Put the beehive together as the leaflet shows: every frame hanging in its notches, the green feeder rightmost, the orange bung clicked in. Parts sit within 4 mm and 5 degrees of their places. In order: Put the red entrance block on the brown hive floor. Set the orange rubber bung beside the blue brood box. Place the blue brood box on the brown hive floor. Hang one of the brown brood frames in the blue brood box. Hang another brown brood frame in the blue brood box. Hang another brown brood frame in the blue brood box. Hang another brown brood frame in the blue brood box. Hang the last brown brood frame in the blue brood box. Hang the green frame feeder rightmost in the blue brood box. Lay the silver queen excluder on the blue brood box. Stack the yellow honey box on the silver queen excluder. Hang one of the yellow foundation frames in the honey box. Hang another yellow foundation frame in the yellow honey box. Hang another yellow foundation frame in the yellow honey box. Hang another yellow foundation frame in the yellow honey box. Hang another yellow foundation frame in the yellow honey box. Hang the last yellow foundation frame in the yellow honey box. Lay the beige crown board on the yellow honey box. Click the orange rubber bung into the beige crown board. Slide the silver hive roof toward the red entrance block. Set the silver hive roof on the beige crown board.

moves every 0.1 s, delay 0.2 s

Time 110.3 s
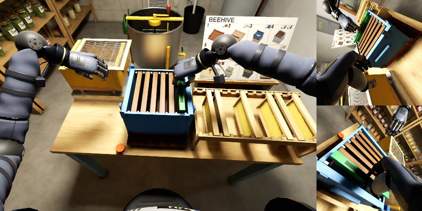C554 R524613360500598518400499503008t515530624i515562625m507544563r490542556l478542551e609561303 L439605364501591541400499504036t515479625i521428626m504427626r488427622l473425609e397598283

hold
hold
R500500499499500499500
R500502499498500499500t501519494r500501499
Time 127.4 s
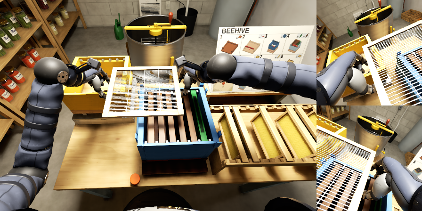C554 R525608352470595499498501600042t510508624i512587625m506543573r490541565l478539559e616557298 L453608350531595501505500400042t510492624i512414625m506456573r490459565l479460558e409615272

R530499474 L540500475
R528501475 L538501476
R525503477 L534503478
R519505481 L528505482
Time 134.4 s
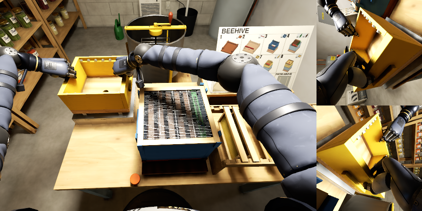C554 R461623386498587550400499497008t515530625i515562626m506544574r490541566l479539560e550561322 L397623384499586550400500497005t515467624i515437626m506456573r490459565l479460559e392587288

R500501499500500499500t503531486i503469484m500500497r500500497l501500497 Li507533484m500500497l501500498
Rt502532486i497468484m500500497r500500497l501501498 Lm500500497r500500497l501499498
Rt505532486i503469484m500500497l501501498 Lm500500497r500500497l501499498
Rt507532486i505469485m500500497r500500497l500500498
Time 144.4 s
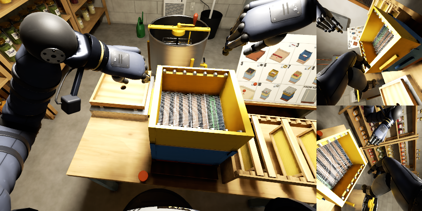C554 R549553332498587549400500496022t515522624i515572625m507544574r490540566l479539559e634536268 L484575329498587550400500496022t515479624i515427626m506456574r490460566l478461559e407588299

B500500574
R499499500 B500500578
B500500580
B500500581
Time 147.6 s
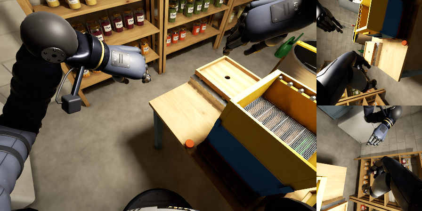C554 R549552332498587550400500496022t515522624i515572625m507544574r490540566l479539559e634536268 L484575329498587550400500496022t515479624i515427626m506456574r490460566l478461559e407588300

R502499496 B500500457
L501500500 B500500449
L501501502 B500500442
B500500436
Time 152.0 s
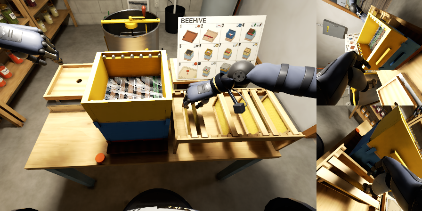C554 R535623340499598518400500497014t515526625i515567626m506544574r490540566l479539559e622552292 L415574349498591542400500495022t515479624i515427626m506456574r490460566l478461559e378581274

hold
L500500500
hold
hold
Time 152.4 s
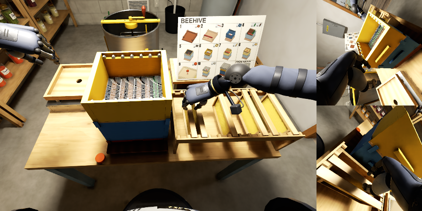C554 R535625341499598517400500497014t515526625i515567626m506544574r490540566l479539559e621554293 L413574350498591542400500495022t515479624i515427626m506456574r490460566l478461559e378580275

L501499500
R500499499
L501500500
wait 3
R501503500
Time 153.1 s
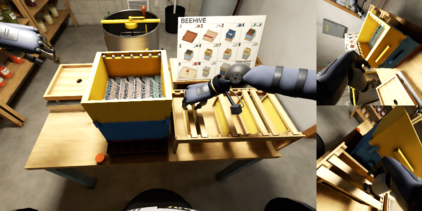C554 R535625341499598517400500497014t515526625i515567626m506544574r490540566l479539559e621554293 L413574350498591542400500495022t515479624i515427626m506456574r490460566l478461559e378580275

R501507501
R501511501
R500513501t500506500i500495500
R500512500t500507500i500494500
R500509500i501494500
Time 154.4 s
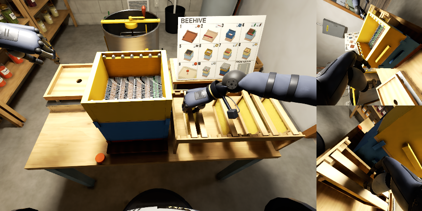C554 R535632341499598517400500497007t515531624i515562625m506544571r490540563l479539556e620557293 L413574350498591542400500495022t515479624i515427626m506456574r490460566l478461559e378580275

R500463500e504481497
R500455500m500500497r500500497l500500498
R499449500
R499446500m500500497r500501498l500501498
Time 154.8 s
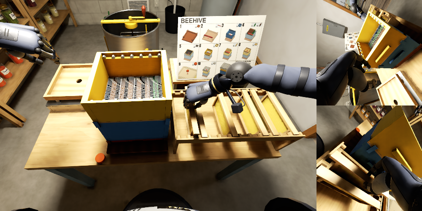C554 R535621341499598518400500497007t515531624i515562625m507544568r491540560l479539554e621551292 L413574350498590542400500495022t515479624i515427626m506456574r490460566l478461559e378580275

R498446501e499478499
R496446503m500501497
R494446504r499501499l500501499
R493446505
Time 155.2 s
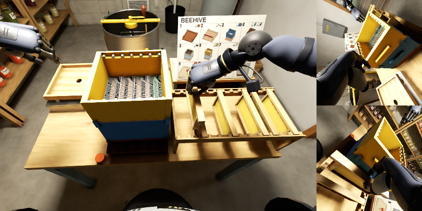C554 R535598342499598518400500497007t515531624i515562625m507544565r491540557l479540552e623543290 L413573350498591542400500495022t515479624i515427626m506456574r490460566l478461559e378580275

R492446506e490479508
R491448506t503520493r500502499l500501500e487476509
R485455506e483477512
R477464505
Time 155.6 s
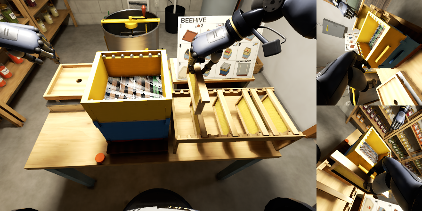C554 R532575344499598517400500497008t515531624i515562625m507545563r490541557l478541551e620535292 L413574350498591542400500495022t515479624i515427626m506456574r490460566l478461559e378580275

R464477506
R454490506 L500500500
R448498505500499500500e463487524
R446500504e460487523
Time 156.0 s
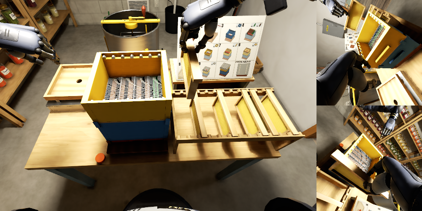C554 R522559346499598517400500497008t516531624i515562625m507545563r490543556l478542551e611527299 L413574350498590542400500495022t515479624i515427626m506456574r490460566l478461559e378580275

R446500504e459490521
R446501504e457492519
R446502505e454494517
R446501505e452495515
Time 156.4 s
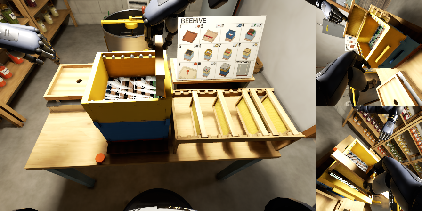C554 R499559348500599517400500496008t516531624i515562625m507545563r490543556l478542551e593521310 L413574350498591542400500495022t515479624i515427626m506456574r490460566l478461559e378580275

R446501504e451497512
R446501504e450499509
R448501504501499501500e450501506
R453500504e454501502
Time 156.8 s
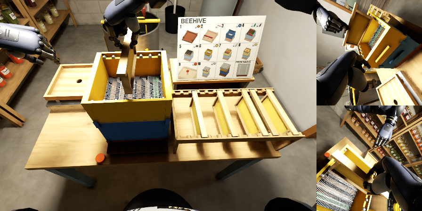C554 R475560350500599517400501496008t516531624i515562625m507545563r490543556l478542551e572519316 L413574350498591542400500495022t515479624i515427626m506456574r490460566l478461559e378580275

R464500503
R477500503
R490500502
hold
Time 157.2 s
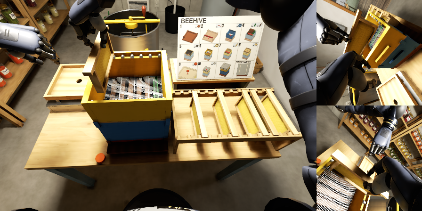C554 R455560352499599517400500495008t516531624i515562625m507545563r490543556l478542551e552520318 L413574350498591542400500495022t515479624i515427626m506456574r490460566l478461559e378580275

hold
hold
R500505499500499500500
R501512499500498500500
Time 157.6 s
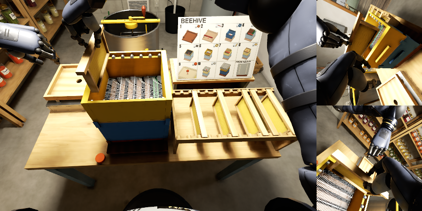C554 R452560352499598517400500495008t516531624i515562625m507545563r490543556l478542551e549520318 L413574350498591542400500495022t515479624i515427626m506456574r490460566l478461559e378580275

R501523500499498501500
R501533500499498501500t501520493e504515505
R501540500
R501540500
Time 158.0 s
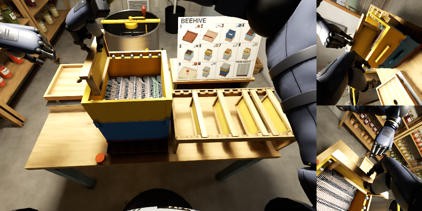C554 R452566352498599517400499493008t516531624i515562625m507545563r490543556l478542551e550524319 L413574350498590542400500495022t515479624i515427626m506456574r490460566l478461559e378580275

R501534500
R500525500
R500517499
R500512499
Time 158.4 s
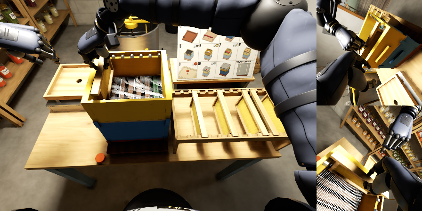C554 R452582352498599517400499492007t515531624i515562625m507545563r490543556l478542551e551531321 L413574350498591542400500495022t515479624i515427626m506456574r490460566l478461559e378580275

R501508499
R501505500
Re499498500
R500500500
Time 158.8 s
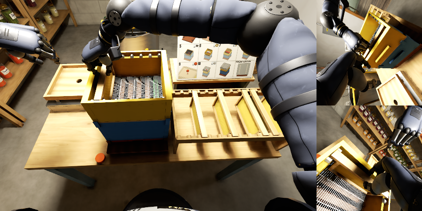C554 R452588352498599517400499492007t515531624i515562625m507545563r490543556l478542551e551535322 L413574350498591542400500495022t515479624i515427626m506456574r490460566l478461559e378580275

hold
hold
Rt501515496i503485495
R500500500499500500500t500505499i501495499
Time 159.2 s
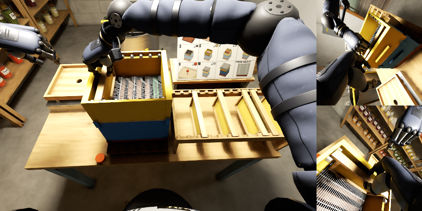C554 R452589352497599517400499492007t515531624i515562625m507545563r490543556l478542551e551534322 L413574350498591542400500495022t515479624i515427626m506456574r490460566l478461559e378580275

Rt500499500i500501500
R500500499501500500500t500498500i499502500
R500497499t500497500i499504500
R501493500i500504500
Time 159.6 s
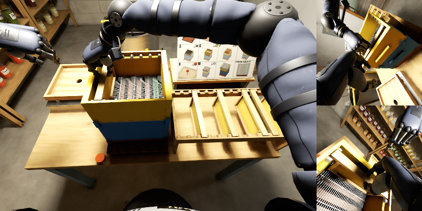C554 R452589352497599516400499492010t515529625i515563626m507545563r490543556l478542551e551535322 L413574350498591542400500495022t515479624i515427626m506456574r490460566l478461559e378580275

R505488499
R511483499i500502500m500500502r500499501l500499501
R523481497i500501500m500499506r500497503l500500503
R536483496m500498507r500498506l500499504e535486496
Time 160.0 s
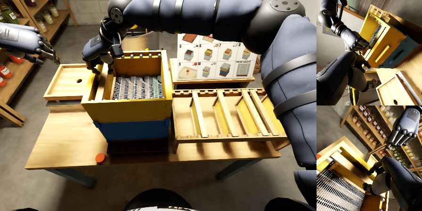C554 R454585352497599517400499492014t515527625i515567626m507545563r490543556l478542551e553533322 L413574350498591542400500495022t515479624i515427626m506456574r490460566l478461559e378580275

R547488495500501499500m500498505l501497504e544488494
R553491494m500499504r500500503l501498505e550493491
R555494493m500499503r500500502e552497488
R555497494m499500502r500500502e552500485
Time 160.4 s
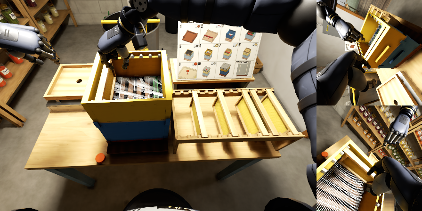C554 R470579350498598518400499493014t515527625i515568626m507543569r490540562l478539556e567528320 L413574350498591542400500495022t515479624i515427626m506456574r490460566l478461559e378580275

R556499494m499500502r500500502l500500502e550503483
R556500493499501499500r500500502e549504479
R556500493m500501502r500500502e547507476
R555501494i500499500r500500502e545510474
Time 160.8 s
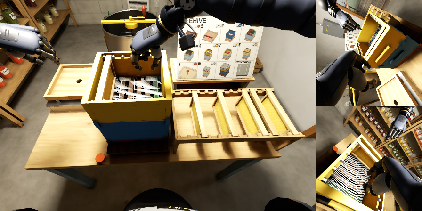C554 R494578347498598518400499493013t515527625i515568626m506542572r490540564l478539559e589528313 L413574350498591542400500495022t515479624i515427626m506456574r490460566l478461559e378581275

R551507494500501500500e540512474
R546516495e534513475
R538528496
R531538497499500499500
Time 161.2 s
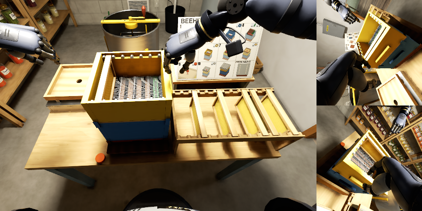C554 R517580345498598518400499495014t515527625i515568626m506543574r490540566l478539560e609532302 L413574350498591542400500495022t515479624i515427626m506456574r490460566l478461559e378580275

R527546497500501499500
R525549497500501499500
R525549497e513519487
R525549498e510517488 Le501501501
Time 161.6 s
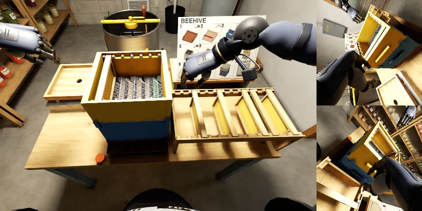C554 R531597343499598518400500496014t515527625i515567626m506543574r490540566l478539560e619540294 L413574350498591542400500495022t515479624i515427626m506456574r490460566l478461559e378580275

R523547498500501500500e508515490
R520542498e506517491
R514530498e505512493
R510520498
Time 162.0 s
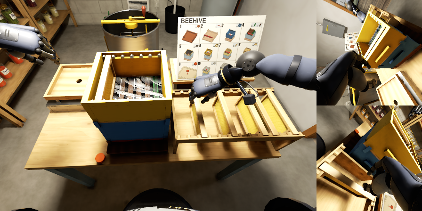C554 R541618342499599517400500497014t515527625i515567626m506543574r490540566l478539560e624549289 L413574350498590543400500495022t515479624i515427626m506456574r490460566l478461559e378581275

R505509499
hold
hold
R499502500
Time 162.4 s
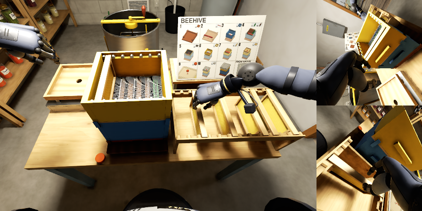C554 R545625341499598517400500497014t515527625i515567626m506543574r490540566l478539560e625552287 L413574350498591542400500495022t515479624i515427626m506456574r490460566l478461559e378581275

R499505500
R500508500
R500510500t500505500i500495500
R500511500t500506500i500494500
R500510501i500494500
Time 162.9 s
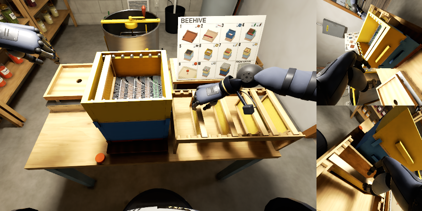C554 R545627341499599517400500496014t515527625i515567626m506543574r490540566l478539560e625553288 L413574350498591542400500495022t515479624i515427626m506456574r490460566l478461559e378581275

R500507501i501494500
R500505500t501505498i501495498
Rt501511497i501490497m500500498r500500498l501500498
Rt501512496i501489496m500500497r500500497
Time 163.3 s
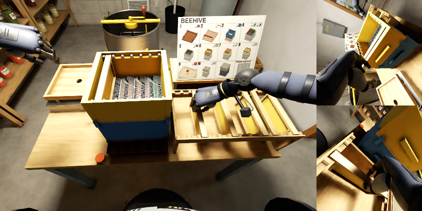C554 R545631342499598517400500497009t515529625i515563626m506543574r490540566l478539560e624555288 L413574350498590543400500495022t515479624i515427626m506456574r490460566l478461559e378581275

R500499499t502514496i502487496l501500497
R500496499t501515496i502486496m500500497r500500497
R500488500t502516496i503485496m500500497r500500497l500500497
R499479500t502517495i503484495m500500497r500500497
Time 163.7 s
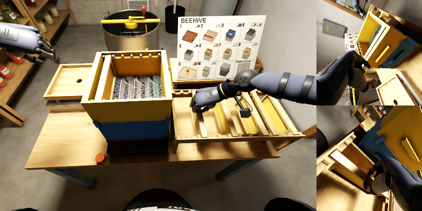C554 R545632342499599517400500497008t515530624i515562626m506543571r490540564l479539558e624555288 L413574350498591542400500495022t515479624i515427626m506456574r490460566l478461559e378581275

R500469500500501499500t502518495i503482494m500500497r500500497l500501498
R500460500e504482496
R499453500500500500500t502520494i502480493m500500497r500501498l500501498e503479495
R498449500t502521493i503479492
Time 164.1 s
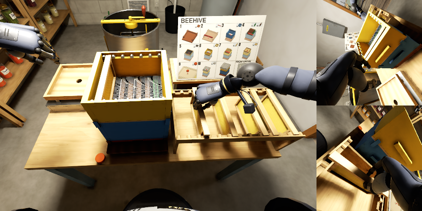C554 R545623342500598517400501497007t515531625i516562626m506544568r490540560l479539555e625552287 L413574350498591542400500495022t515479624i515427626m506456574r490460566l478461559e378581275

R496448501
R493447501t503522492i504478491m500501498r499501498l500501498
R488448503
R484449504e490479511
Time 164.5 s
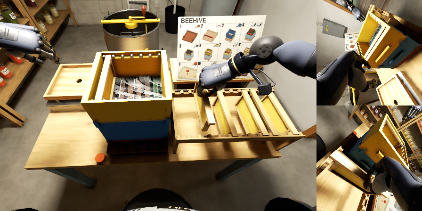C554 R544601342500598518400500497007t515531625i516562626m506544565r490541558l479540553e626544285 L413574350498591542400500495022t515479624i515427626m506456574r490460566l478461559e378581275

R481450504i503479492m500501499r500501499l500501499e487476513
R479450505e485476514
R476454505e482478516
R473459505e479479517
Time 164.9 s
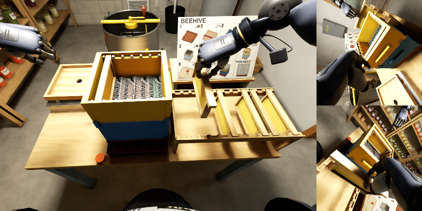C554 R537579343500598517400501497007t515531625i515562626m506545564r490542557l478541551e623536289 L413574350498591542400500495022t515479624i515427626m506456574r490460566l478461559e378581275

R467469505e475480519
R461478506
R454488506
R449497506e463488524
